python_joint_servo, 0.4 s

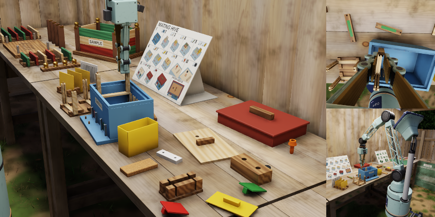R joints 32 15 119 0 46 10, 523 -315 198, 0 0 -100, -67 -74 0, 17. Torso joints 46. Base. Camera -807 -1092 634, 84 39 -37, 42 -91 0
arm.servo_j([0.567, 0.266, 2.070, -0.004, 0.803, 0.169])
arm.gripper.move(0.017)
torso.move(0.046)
base.move(0.000, 0.000, 0.000)

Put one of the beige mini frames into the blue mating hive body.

arm.servo_j([0.568, 0.315, 2.118, -0.005, 0.706, 0.168])
arm.gripper.move(0.011)
